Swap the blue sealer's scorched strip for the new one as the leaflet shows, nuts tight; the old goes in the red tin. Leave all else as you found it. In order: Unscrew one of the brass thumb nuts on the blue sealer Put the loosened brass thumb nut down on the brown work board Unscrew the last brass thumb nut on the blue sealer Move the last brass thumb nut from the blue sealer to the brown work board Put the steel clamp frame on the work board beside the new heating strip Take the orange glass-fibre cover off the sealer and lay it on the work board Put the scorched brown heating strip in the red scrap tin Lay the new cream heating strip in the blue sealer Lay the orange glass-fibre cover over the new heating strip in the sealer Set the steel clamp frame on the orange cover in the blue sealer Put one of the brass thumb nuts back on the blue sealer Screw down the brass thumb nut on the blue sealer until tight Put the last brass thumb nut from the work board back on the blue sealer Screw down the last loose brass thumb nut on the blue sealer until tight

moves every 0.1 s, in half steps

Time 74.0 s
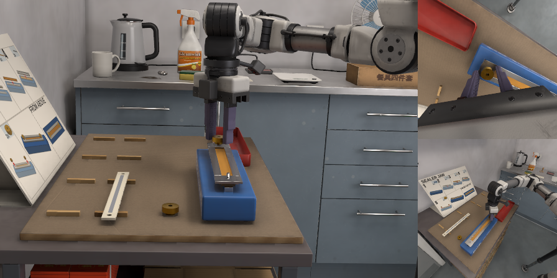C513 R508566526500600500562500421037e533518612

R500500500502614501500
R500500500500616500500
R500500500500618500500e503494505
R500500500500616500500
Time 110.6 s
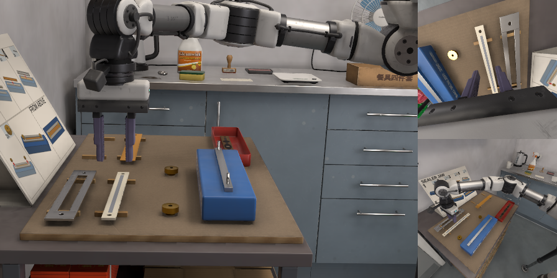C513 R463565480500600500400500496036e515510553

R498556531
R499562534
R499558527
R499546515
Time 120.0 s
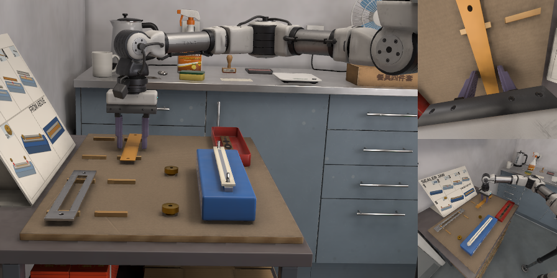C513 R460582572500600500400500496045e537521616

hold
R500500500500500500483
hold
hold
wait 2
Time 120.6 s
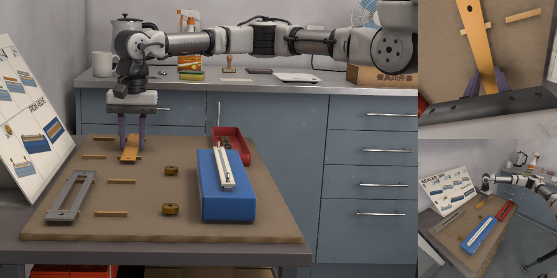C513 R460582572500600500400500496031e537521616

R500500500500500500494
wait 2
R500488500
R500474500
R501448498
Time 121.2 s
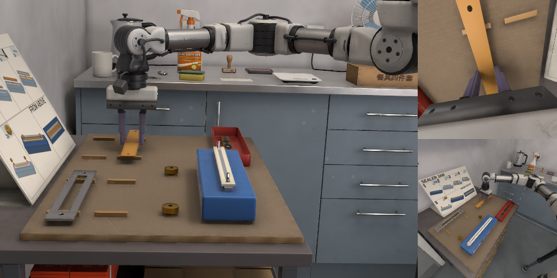C513 R460579572500600500400500496031e537520616

R504428495
R514416477
R527424457
R543448434
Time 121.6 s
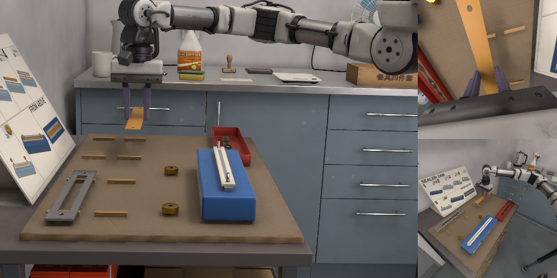C513 R464563565499600500400499496031e538512616

R552474421
R559492414
R557498412
R557498412
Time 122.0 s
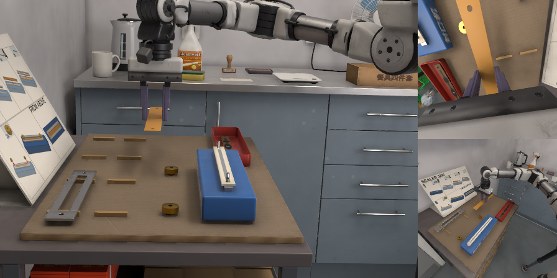C513 R474561550499600501400499496031e536509614

R560498411
R559500412
R557500412
R557500412
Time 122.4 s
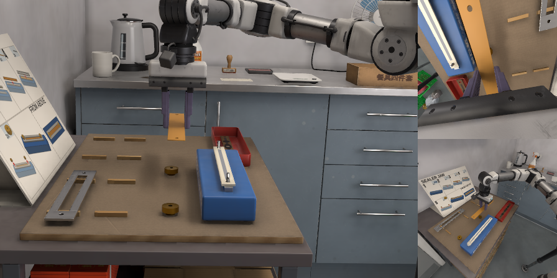C513 R488561529499600501400500496031e532507609

R559500412e470504458
R559500412e469502454
R557500412
R557500414
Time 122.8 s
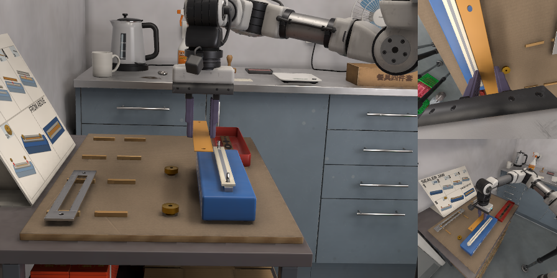C513 R500561511500600500400500496031e526507598

R555500417
R545508435
R530516455
R514520477
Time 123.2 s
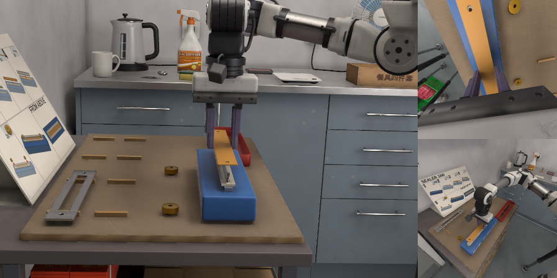C513 R509563499500600500400500496031e521506588

R504520493
R502514501
hold
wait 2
R498502499
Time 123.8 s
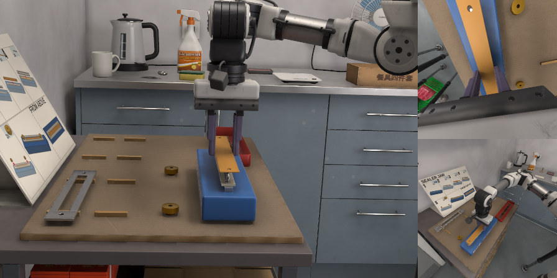C513 R509566499500600500400500496031e521508587

R498506499
R500510500
R500510500
R500510500
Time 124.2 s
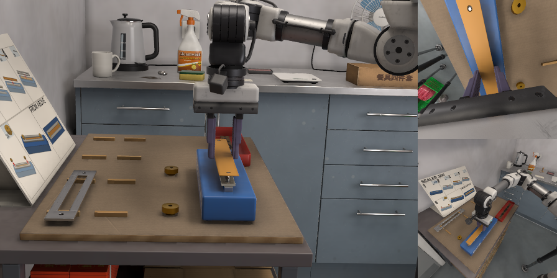C513 R509567499500600500400500496031e520508587

R500508500
R500510500
R500510500
R500510500
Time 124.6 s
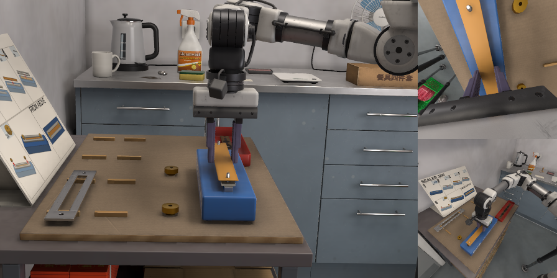C513 R509569499500600500400500496031e520509587

R500510500
hold
R500502500
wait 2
R500502500500502500515
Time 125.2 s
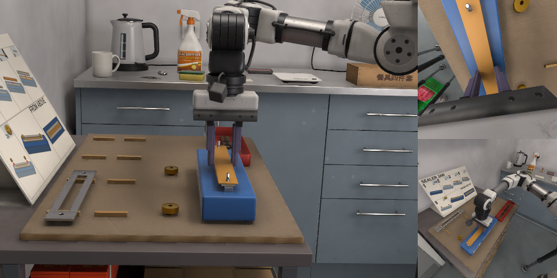C513 R509570499500600500400500496031e520510587

R500502500500502500513
hold
hold
hold
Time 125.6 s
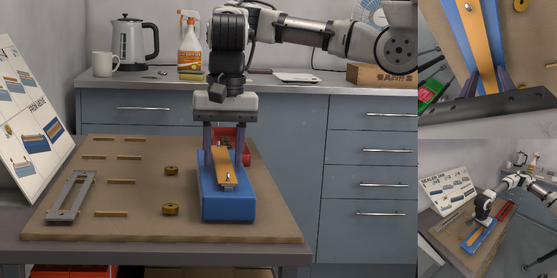C513 R509571499500600500400500496044e520510587

hold
R500494500
R500482500
R492464497500500500503
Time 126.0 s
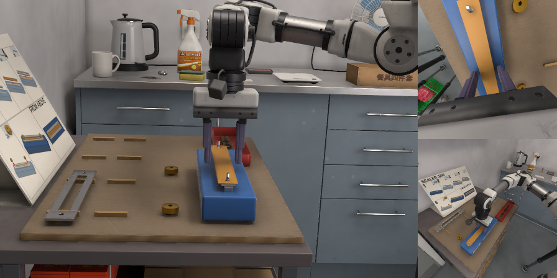C513 R509568499500600500400500496044e520509587

R480446495
R458450488500500500505
R429472478
R408492471
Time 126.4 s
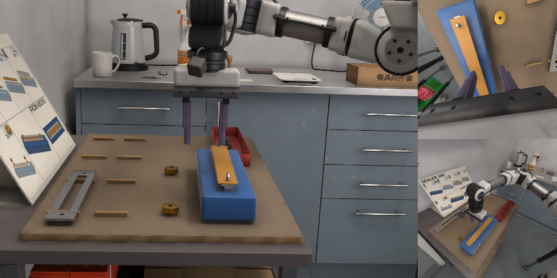C513 R498560495500600500400500496049e520505583

R400500470
R400502470500500500503
R400502470
R400502470
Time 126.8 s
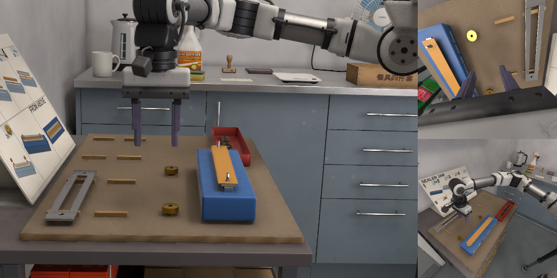C513 R480560490501600500400501496052e516507571

R400504470
R400504470499498502504
R400502470
R407502470501500503500
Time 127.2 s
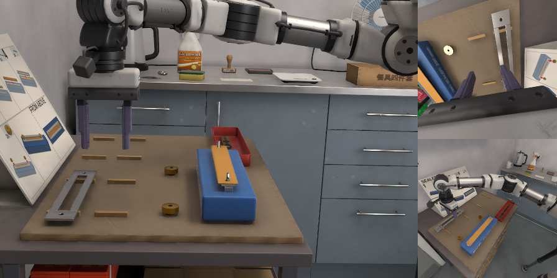C513 R457560482501600500400501496056e515508553

R418504474
R433508479
R458516488
R480520495501500503505
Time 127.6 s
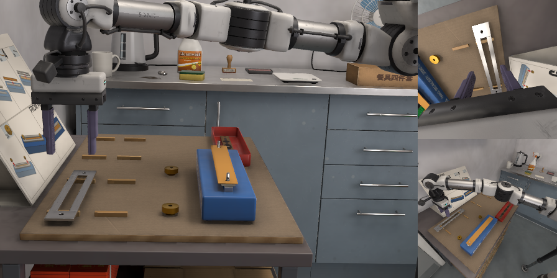C513 R445562479501600500400501496056e518511532

R492514499
hold
R501502498500500500497
R500500500
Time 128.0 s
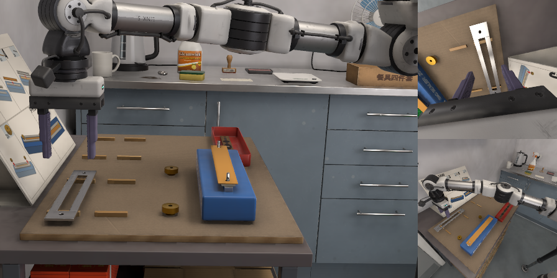C513 R445563479500600500400500496061e518512530

hold
R500500500500500500507
hold
hold
R499518508
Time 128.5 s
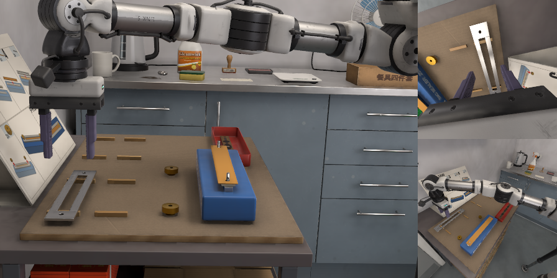C513 R445563479500600500400500496058e518512530

R498536518
R498556531
R499564534
R499558527
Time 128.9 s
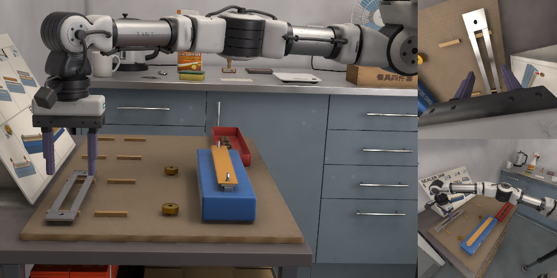C513 R444573484500600500400500496058e516516538

R499546515
R500536506
R500530500
R500516500
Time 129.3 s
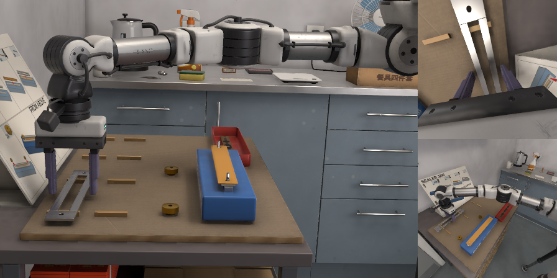C513 R444581486500600500400500496058e515520540

hold
R500500500
R501500498500498500482
hold
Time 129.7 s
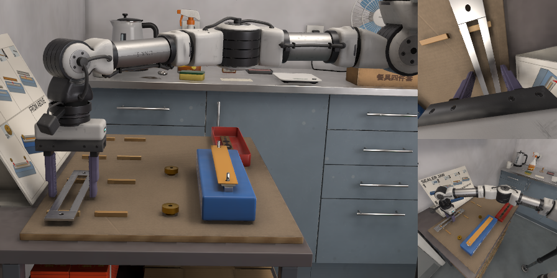C513 R444582486500600500400500496058e515521540

hold
hold
R500500500499500502494
hold
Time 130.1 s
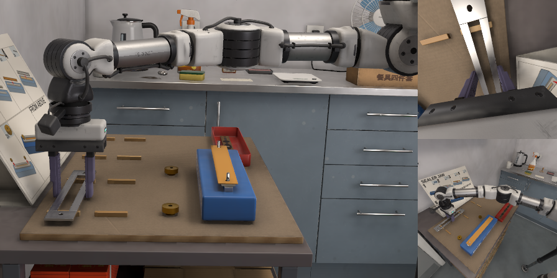C513 R444582486500600500400500495044e515521541

hold
hold
R499488502
R499474502
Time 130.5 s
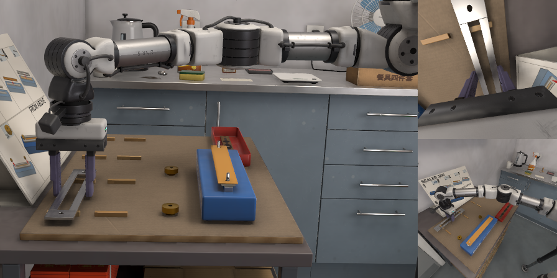C513 R444581486499600500400500495044e515520541

R500446500
R506424500
R528414505
R553422512
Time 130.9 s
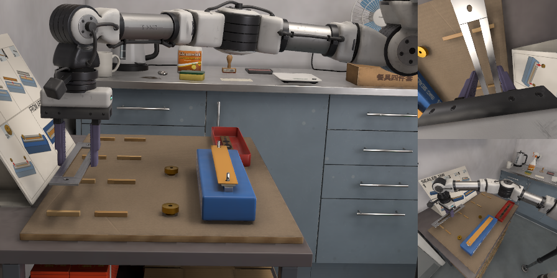C513 R448566487499600500400499495044e515513545

R577448516499502497500
R594474517
R602490518
R606496519
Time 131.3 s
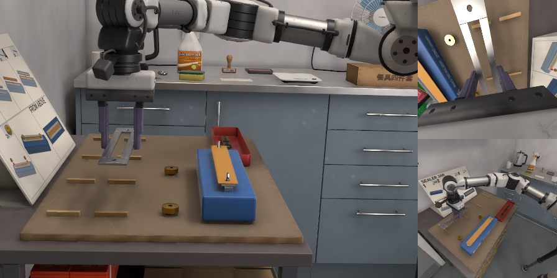C513 R467561490499600500400499496044e515508564

R606498519e512498572
R604498518e512502563
R604498518
R604498518500500500500
